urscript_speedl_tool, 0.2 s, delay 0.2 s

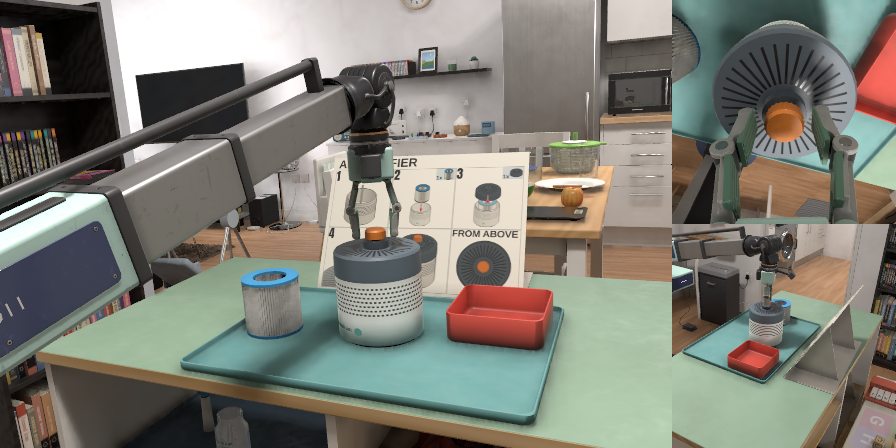R 47 220 964, 0 100 0, 100 0 -5, 49. Camera 405, -2 21 98, 100 8 0

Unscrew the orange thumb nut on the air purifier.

speedl(in_tool([0.000, 0.000, -0.003, 0.00, 0.00, 0.00]), a=5)
rq_move(255)
